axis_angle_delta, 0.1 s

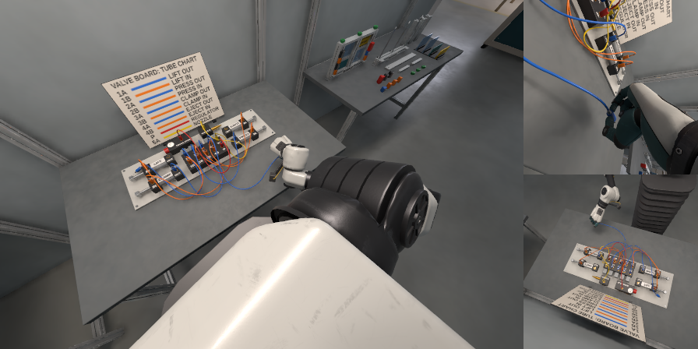R 294 -442 76, 1 -50 -87, 100 -5 3, 2, tips 18 34 106, 19 58 108, 7 44 64, -10 41 57, -22 41 52. Base. Head -45 60. Camera 36 -53 695, 35 -35 -87, -71 -71 0

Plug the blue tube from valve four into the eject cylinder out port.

position: 5.2 2.6 1.7; rotation: 0.90 -0.23 -0.37 9.5; gripper: 0.0; thumb: 0.1 0.7 -0.3; index: 0.1 -0.7 -0.4; middle: 0.0 0.0 -0.1; ring: 0.0 0.0 0.0; little: 0.0 0.0 0.0
base: 0.0 0.0 0.0
